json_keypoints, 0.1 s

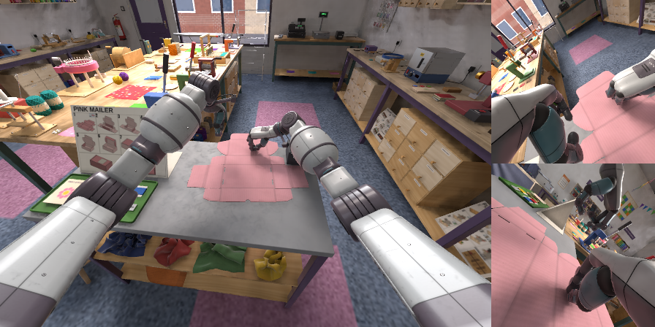R 961 -44 25, 25 22 -94, 26 92 28, 0, tips 20 53 152, 29 64 154, 7 60 153. L 913 116 146, -14 0 -99, -99 1 14, 14, tips 24 -34 133, 26 -83 135, 9 -54 93. Base. Head 0 42. Camera 197 0 603, 74 0 -67, 0 -100 0
{"right": {"points": [931.2, -70.4, 137.8, 958.8, -53.4, 21.8, 964.0, -34.9, 27.5], "thumb": [20.4, 52.8, 151.9], "index": [29.5, 63.5, 154.4], "middle": [6.8, 60.5, 152.6]}, "left": {"points": [929.6, 116.5, 265.3, 895.9, 116.4, 148.8, 929.7, 116.0, 144.1], "thumb": [24.4, -33.8, 133.0], "index": [25.9, -82.7, 134.8], "middle": [8.5, -54.2, 92.8]}, "base": [0.0, 0.0, 0.000], "head": [0.000, 0.733]}

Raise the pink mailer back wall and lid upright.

{"right": {"points": [929.3, -69.4, 135.8, 956.7, -52.7, 19.8, 962.0, -33.7, 25.6], "thumb": [25.1, 81.5, 138.5], "index": [28.6, 42.1, 144.3], "middle": [7.1, 53.3, 148.8]}, "left": {"points": [930.0, 116.5, 265.2, 896.1, 116.4, 148.8, 930.2, 116.0, 144.0], "thumb": [24.4, -33.7, 133.0], "index": [25.8, -82.9, 134.9], "middle": [8.5, -54.0, 92.8]}, "base": [0.0, -0.1, 0.000]}
